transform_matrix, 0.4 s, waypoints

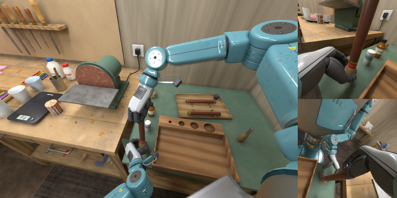R 395 -105 232, 0 0 -100, -46 89 0, 0, tips 19 45 120, 21 54 122, 4 50 120. L 396 -99 29, 44 -60 -67, -80 -60 0, 33, tips 17 -20 124, 21 -68 125, 4 -68 125. Base. Head -22 44. Camera 133 -31 600, 67 -27 -69, -38 -93 0
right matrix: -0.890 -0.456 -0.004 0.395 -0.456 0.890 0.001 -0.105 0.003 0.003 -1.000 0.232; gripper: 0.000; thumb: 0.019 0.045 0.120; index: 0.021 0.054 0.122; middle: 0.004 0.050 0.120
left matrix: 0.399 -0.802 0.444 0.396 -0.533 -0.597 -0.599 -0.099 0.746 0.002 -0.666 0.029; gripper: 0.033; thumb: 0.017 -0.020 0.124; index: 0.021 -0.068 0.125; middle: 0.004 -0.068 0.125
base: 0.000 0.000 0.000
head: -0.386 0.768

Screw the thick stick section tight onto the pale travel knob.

right matrix: -0.966 -0.258 -0.003 0.396 -0.258 0.966 0.001 -0.105 0.002 0.002 -1.000 0.232; thumb: 0.017 0.052 0.119; index: 0.020 0.046 0.121; middle: 0.005 0.053 0.122
left matrix: 0.398 -0.803 0.444 0.395 -0.537 -0.596 -0.597 -0.098 0.744 -0.001 -0.668 0.026; gripper: 0.018; thumb: 0.015 -0.049 0.116; index: 0.020 -0.048 0.119; middle: 0.005 -0.060 0.123
base: 0.000 0.001 0.000
head: -0.391 0.775
